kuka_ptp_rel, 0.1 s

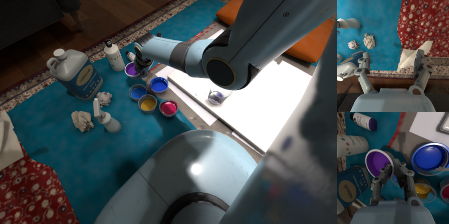R joints 32 4 63 3 -43 -110, 564 -287 114, 40 -3 -92, -87 -32 -37, 4. L joints 40 0 99 0 -114 0, 538 242 344, -5 0 -100, 0 100 0, 104. Torso joints 13. Head -46 65. Camera 144 -43 666, 29 -30 -91, -72 -70 0

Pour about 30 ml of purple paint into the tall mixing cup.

R: PTP_REL {A1 0.00, A2 0.04, A3 0.00, A4 0.06, A5 0.01, A6 -0.03}
R: GRIP(0.0)
